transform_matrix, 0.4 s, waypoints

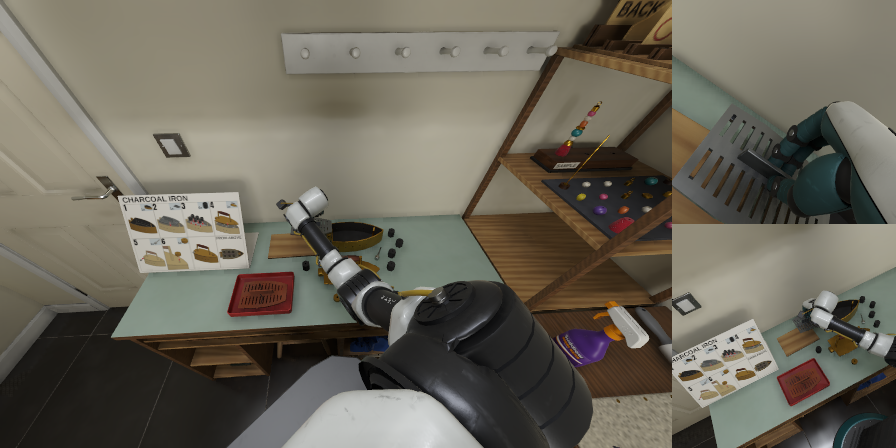R 587 -389 132, 3 4 -100, 81 -59 0, 0, tips 15 39 124, 24 54 125, 7 53 126, -10 42 56, -22 42 51. Base. Camera 54 -57 761, 53 -46 -72, -66 -75 0
matrix: 0.585 0.810 0.035 0.587 0.809 -0.586 0.043 -0.389 0.055 0.003 -0.998 0.132; gripper: 0.000; thumb: 0.015 0.039 0.124; index: 0.024 0.054 0.125; middle: 0.007 0.053 0.126; ring: -0.010 0.042 0.056; little: -0.022 0.042 0.051
base: 0.000 0.000 0.000

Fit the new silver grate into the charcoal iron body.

matrix: 0.600 0.794 0.098 0.493 0.785 -0.608 0.120 -0.516 0.155 0.004 -0.988 0.117; thumb: 0.017 0.057 0.117; index: 0.023 0.047 0.122; middle: 0.006 0.043 0.121
